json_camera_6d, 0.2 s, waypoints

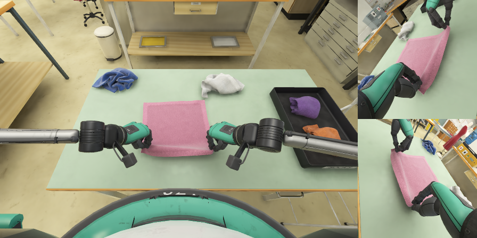R 126 100 536, 0 60 80, -68 -59 44, 0, tips 16 39 126, 22 51 126, 8 52 126, -13 47 122, -28 49 109. L -125 100 545, 0 60 80, -62 62 -47, 0, tips 15 -50 120, 21 -54 125, 3 -58 126, -13 -49 122, -27 -51 109. Base. Head 0 54. Camera 1371, 0 -54 -84
{"right": {"position": [0.126, 0.100, 0.536], "rotation": [-0.735, 0.545, -0.403, -0.678, -0.588, 0.441], "gripper": 0.000, "thumb": [0.016, 0.039, 0.126], "index": [0.022, 0.051, 0.126], "middle": [0.008, 0.052, 0.126], "ring": [-0.013, 0.047, 0.122], "little": [-0.028, 0.049, 0.109]}, "left": {"position": [-0.125, 0.100, 0.545], "rotation": [0.784, 0.495, -0.374, -0.620, 0.625, -0.474], "gripper": 0.000, "thumb": [0.015, -0.050, 0.120], "index": [0.021, -0.054, 0.125], "middle": [0.003, -0.058, 0.126], "ring": [-0.013, -0.049, 0.122], "little": [-0.027, -0.051, 0.109]}, "base": [0.000, 0.000, 0.000], "head": [0.000, 0.949]}

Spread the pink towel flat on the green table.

{"right": {"position": [0.124, 0.081, 0.535], "rotation": [-0.736, 0.519, -0.435, -0.677, -0.553, 0.486], "gripper": 0.000, "thumb": [0.021, 0.082, 0.100], "index": [0.018, 0.027, 0.113], "middle": [0.005, 0.039, 0.119], "ring": [-0.013, 0.046, 0.122], "little": [-0.028, 0.049, 0.109]}, "left": {"position": [-0.125, 0.087, 0.544], "rotation": [0.784, 0.460, -0.418, -0.621, 0.589, -0.517], "gripper": 0.000, "thumb": [0.020, -0.076, 0.104], "index": [0.020, -0.034, 0.116], "middle": [0.005, -0.045, 0.120], "ring": [-0.013, -0.049, 0.122], "little": [-0.027, -0.051, 0.109]}, "base": [0.000, 0.000, 0.000], "head": [0.000, 0.949]}
